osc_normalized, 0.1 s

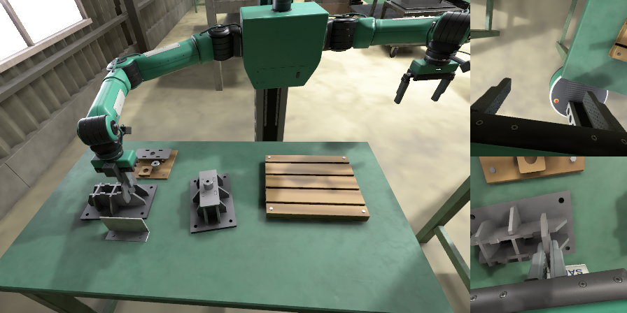R 622 -559 918, 0 0 -100, 5 100 0, 6. L 449 385 1049, -1 0 -100, 0 -100 0, 110. Base. Camera 1129 -200 1476, -73 -2 -68, 3 100 -6

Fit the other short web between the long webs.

[0.000, 0.000, -0.015, 0.000, 0.000, 0.000, 0.99, 0.000, 0.000, 0.000, 0.000, 0.000, 0.000, -1.00, 0.000, 0.000, 0.000]
